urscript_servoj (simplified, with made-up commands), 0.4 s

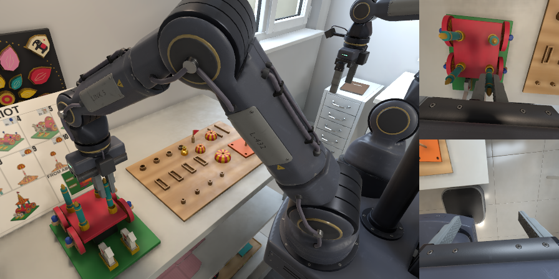R joints -5 -20 -10 121 -24 78 0, 251 -319 263, 0 0 -100, 0 -100 0, 110. L joints 21 26 -3 88 -20 59 -15, 460 424 139, 0 0 -100, 1 -100 0, 13. Torso joints 486. Base. Camera -23 580 600, 57 -59 -57, -71 -71 3
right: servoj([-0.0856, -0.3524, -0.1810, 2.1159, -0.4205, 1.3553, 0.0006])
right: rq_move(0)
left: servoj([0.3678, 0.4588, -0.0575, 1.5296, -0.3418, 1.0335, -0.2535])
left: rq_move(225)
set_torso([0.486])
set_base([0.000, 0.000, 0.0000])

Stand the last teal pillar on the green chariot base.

left: servoj([0.3669, 0.4609, -0.0582, 1.5375, -0.3432, 1.0245, -0.2497])
left: rq_move(255)
set_base([0.000, 0.000, 0.0002])
